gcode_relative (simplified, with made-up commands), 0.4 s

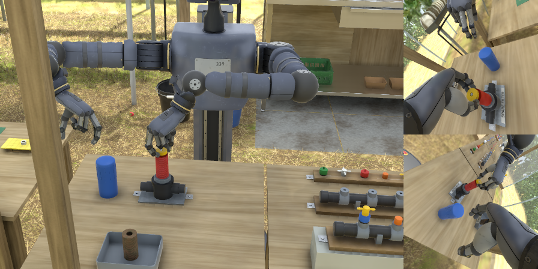R 489 -377 202, 28 -10 -95, 6 99 -9, 79, tips 15 -1 124, 23 94 125, 6 94 125, -10 40 66, -21 39 60. L 483 -136 164, 0 1 -100, -53 85 1, 24, tips 17 -27 124, 24 -66 125, 5 -66 125, -9 -40 58, -21 -40 53. Base. Camera 1762 42 930, -87 -4 -49, -5 100 0

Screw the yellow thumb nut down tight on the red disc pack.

T1 G91 G1 X0.0 Y0.0 Z0.0 A0.0 B0.0 C0.0 S79.1
T2 G91 G1 X-0.8 Y-0.1 Z-0.4 A0.1 B-0.1 C-38.9 S8.8
T2 M100 (ring) -0.9 -0.7 -0.6
T2 M100 (little) -0.6 -0.6 -1.4
